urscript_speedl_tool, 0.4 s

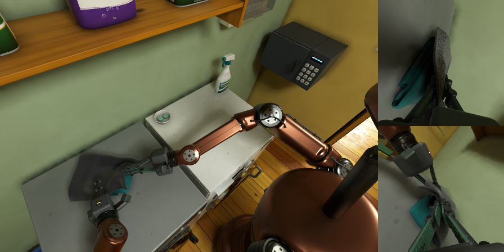R -203 709 298, -95 28 -16, -32 -83 45, 5. L -314 751 264, -49 39 78, -20 -92 33, 6. Camera 842, 5 80 60, 100 -7 0

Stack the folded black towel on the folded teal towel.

speedl(in_tool([0.002, -0.101, 0.027, -0.01, -0.20, -0.58]), a=5) # right
rq_move(255) # right
speedl(in_tool([0.031, -0.037, -0.017, 0.02, 0.00, 0.01]), a=5) # left
rq_move(247) # left
